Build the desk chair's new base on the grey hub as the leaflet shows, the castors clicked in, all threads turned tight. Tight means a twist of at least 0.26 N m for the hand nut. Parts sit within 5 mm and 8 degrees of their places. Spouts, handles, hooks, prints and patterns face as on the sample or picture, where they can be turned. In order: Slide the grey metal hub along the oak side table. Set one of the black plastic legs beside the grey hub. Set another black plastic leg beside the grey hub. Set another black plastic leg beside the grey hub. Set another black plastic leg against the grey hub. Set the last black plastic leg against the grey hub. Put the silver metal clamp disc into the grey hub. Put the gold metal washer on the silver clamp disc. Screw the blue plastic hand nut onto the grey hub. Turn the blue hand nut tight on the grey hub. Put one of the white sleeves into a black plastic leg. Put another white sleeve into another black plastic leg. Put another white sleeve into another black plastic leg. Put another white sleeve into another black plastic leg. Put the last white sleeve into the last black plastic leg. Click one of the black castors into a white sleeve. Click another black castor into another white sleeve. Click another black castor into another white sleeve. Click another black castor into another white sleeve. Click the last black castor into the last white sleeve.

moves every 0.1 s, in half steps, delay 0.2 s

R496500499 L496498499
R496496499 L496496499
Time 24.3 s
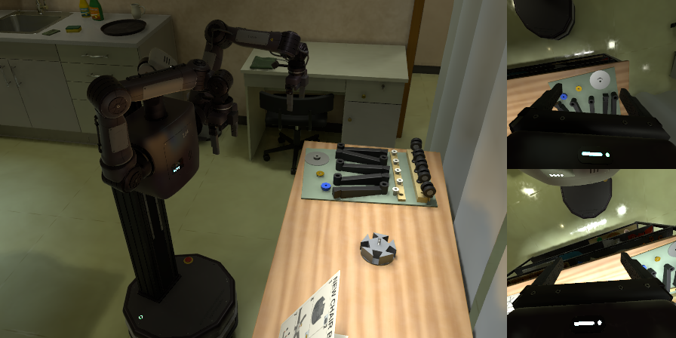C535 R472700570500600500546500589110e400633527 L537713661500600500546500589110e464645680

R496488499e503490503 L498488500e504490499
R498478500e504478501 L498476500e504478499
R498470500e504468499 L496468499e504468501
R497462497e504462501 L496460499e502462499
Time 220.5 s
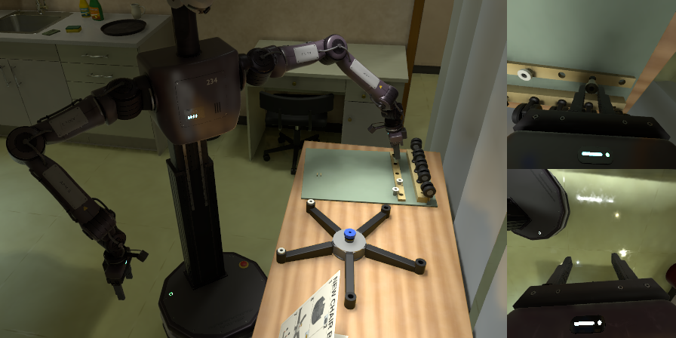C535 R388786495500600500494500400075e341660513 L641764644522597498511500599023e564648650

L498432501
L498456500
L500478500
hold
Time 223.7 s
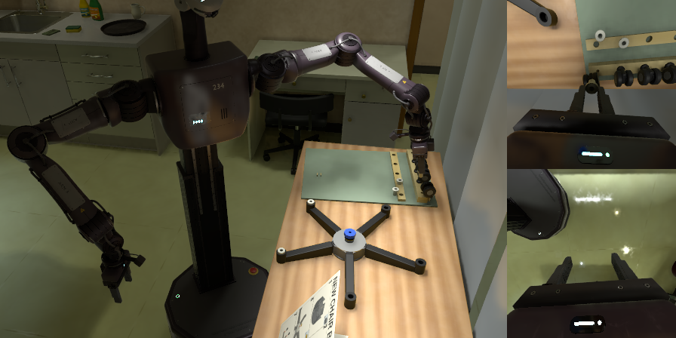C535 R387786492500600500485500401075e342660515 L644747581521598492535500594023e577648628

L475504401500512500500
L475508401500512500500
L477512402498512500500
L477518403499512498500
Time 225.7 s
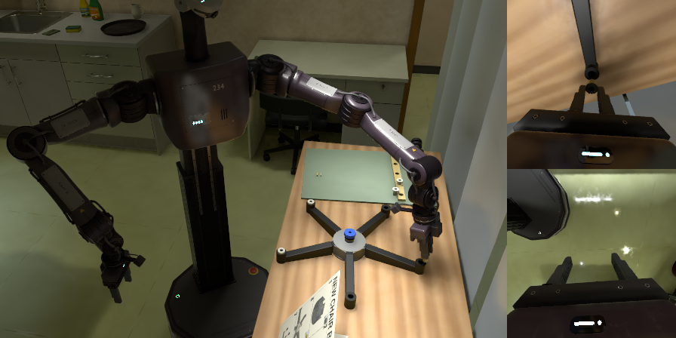C535 R387786492500600500485500401075e342660515 L625763499517597486565500576023e575671569

hold
hold
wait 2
L495500505505500505500
L490508508510500511500
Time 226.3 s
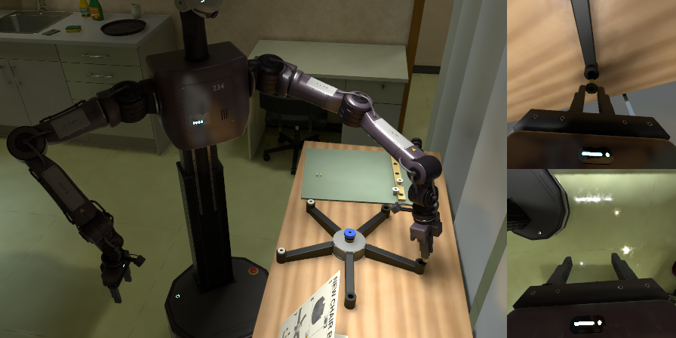C535 R387786492500600500485500401075e342660515 L625763499517597485565500576023e575671569

L481520512513502516500e446496410
L488504507510502511500e437498406
L500482500e456498437
Le486498482
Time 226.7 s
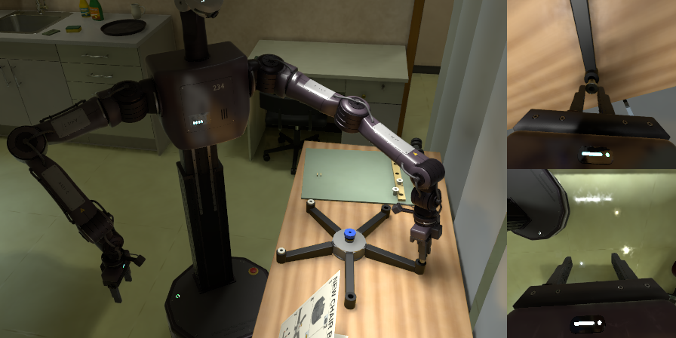C535 R387786492500600500485500401075e342660515 L623767501509599492565500576023e566671554

L496498509
hold
hold
hold
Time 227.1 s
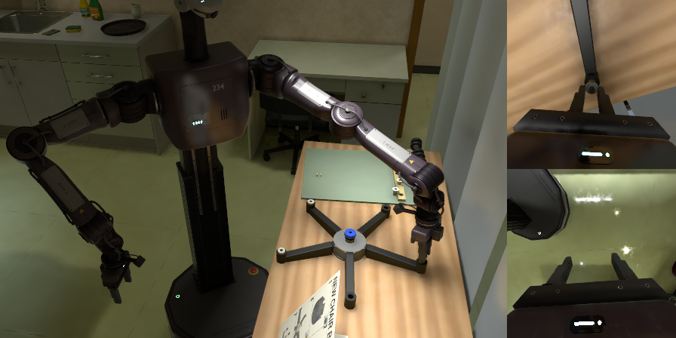C535 R387786492500600500485500401075e342660515 L624765500509599493565500576023e565671552

hold
hold
hold
hold
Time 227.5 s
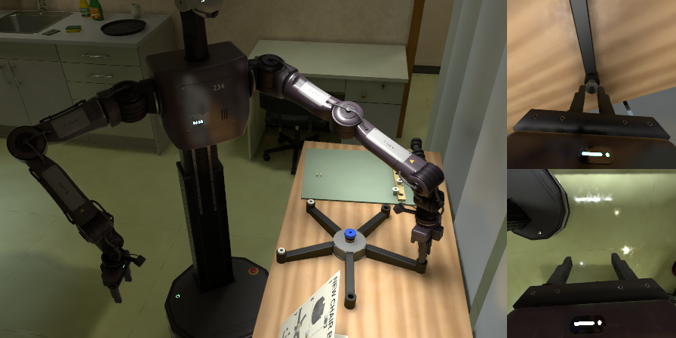C535 R387786492500600500485500401075e342660515 L624765500509599493565500576023e565671552

L494496507
L494500509e505500505
L492502508e506500508
L492504506e501500502
L494504507e497504497
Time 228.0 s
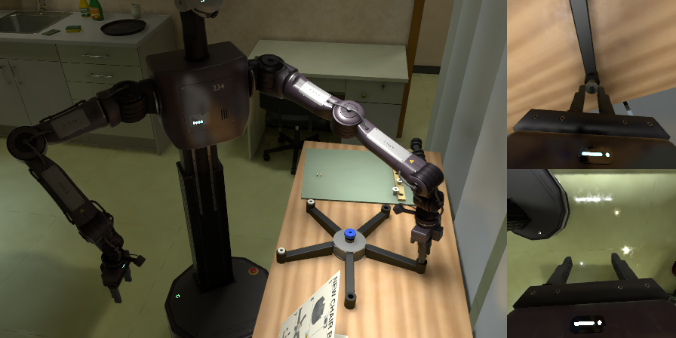C535 R387786492500600500485500401075e342660515 L623766500509599493565500576023e566670554

L495504505e493506494
L495504505e492506492
L495506505e490506491
L495510505e492508492
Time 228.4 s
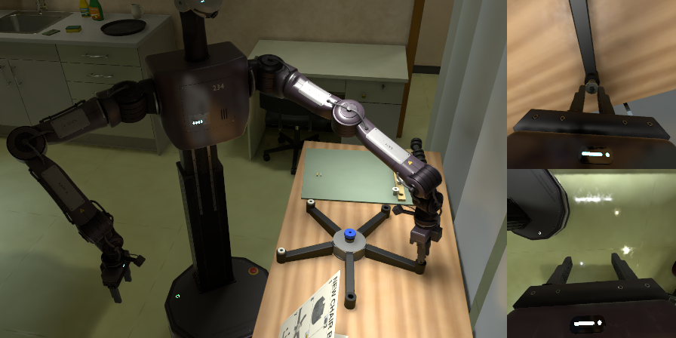C535 R387786492500600500485500401075e342660515 L623767500509599493565500576023e566671554

L495510505
L495508505
hold
hold
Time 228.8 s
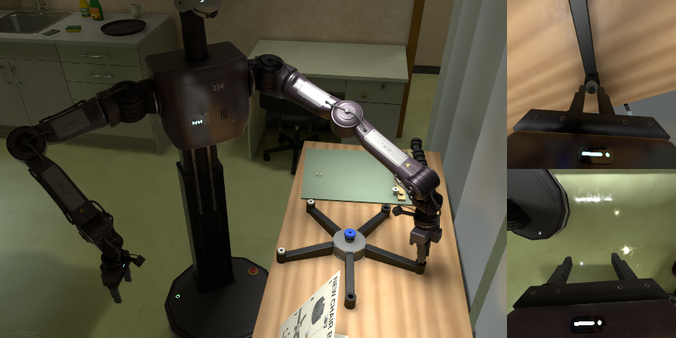C535 R387786492500600500485500401075e342660515 L623768500509599493565500576023e565671553

L495510505
L495516505e491510494
L495518505
L495518505
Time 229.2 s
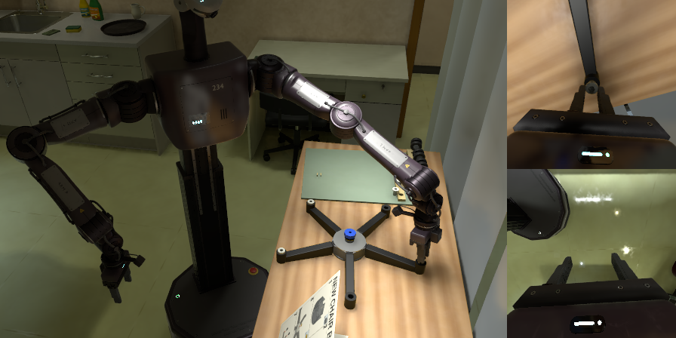C535 R387786492500600500485500401075e342660515 L623769500509599493565500576023e565672553

L495518505
L495516505e492510498
L494516507e498506501
L494518507e494510499
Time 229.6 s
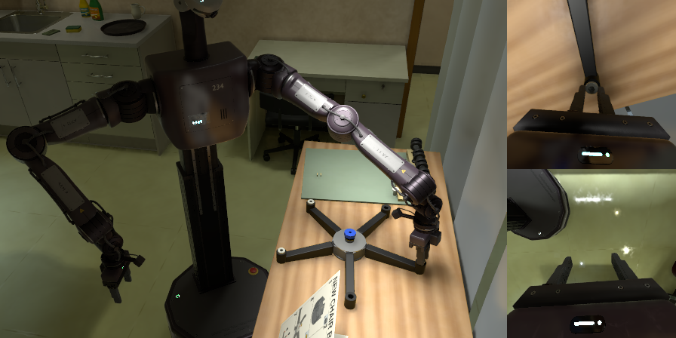C535 R387786492500600500485500401075e342660515 L623771500509599493565500576023e563674552

L494520507e491516496
L494526507e490518498
L494530507e490518498
L492534506e490518498
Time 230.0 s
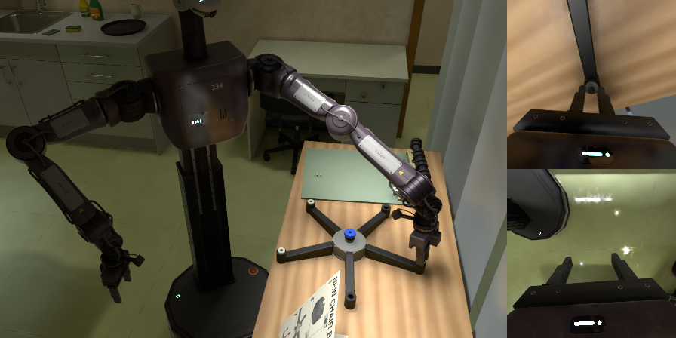C535 R387786493500600500485500401075e342660515 L623771500509599492565500576023e563674552

Le492518498
hold
hold
hold
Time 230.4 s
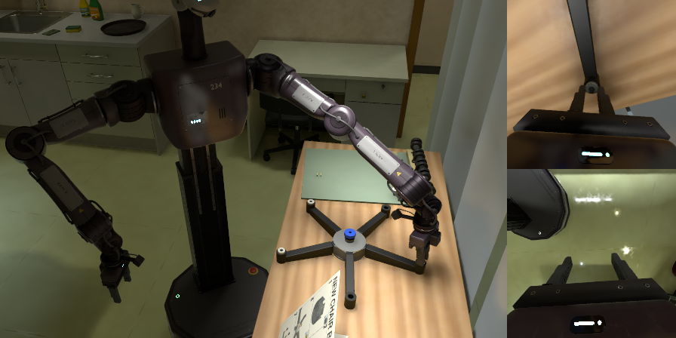C535 R387786493500600500485500401075e342660514 L623771500510599491565500576023e563674552

L494518507
L494504507501500502515
L492500506501500502500
hold
hold
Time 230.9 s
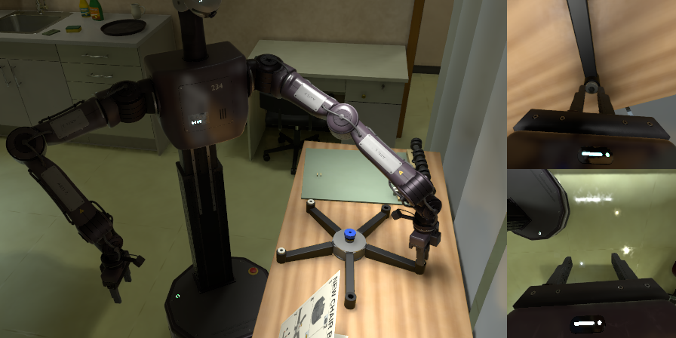C535 R387786492500600500485500401075e342660515 L623771500509599492565500576023e566671554

hold
hold
hold
hold
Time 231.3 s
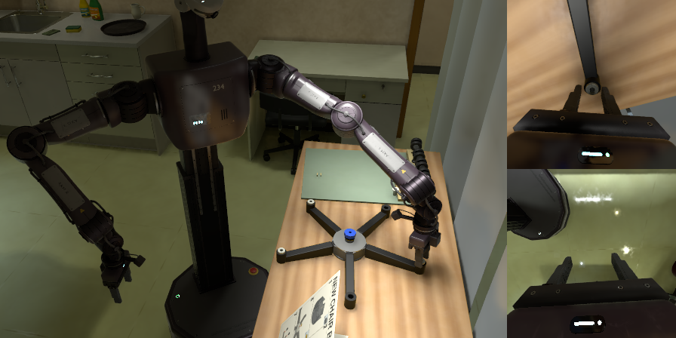C535 R387786492500600500485500401075e342660515 L623771500509599492565500576038e566671554

hold
hold
L496496507
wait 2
L497498505
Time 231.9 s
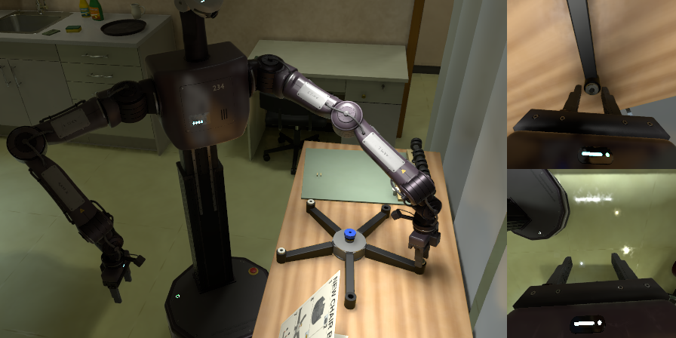C535 R387786492500600500485500401075e342660515 L623771501509599492565500576038e567671555

hold
hold
L496486507
L498474516
L503470546500496500500
